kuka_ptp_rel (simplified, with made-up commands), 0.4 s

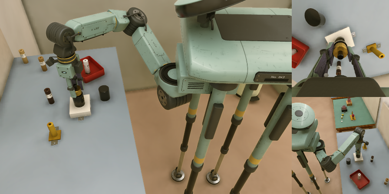R joints 62 116 -66 109 -57 102 66, 622 10 109, 0 0 -100, 16 99 0, 37. Torso joints 554. Base. Camera 318 709 767, 2 -71 -70, -100 -3 0

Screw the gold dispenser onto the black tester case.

PTP_REL {A1 -0.61, A2 -1.09, A3 0.72, A4 -0.04, A5 -0.68, A6 1.16, A7 16.14}
GRIP(26.3)
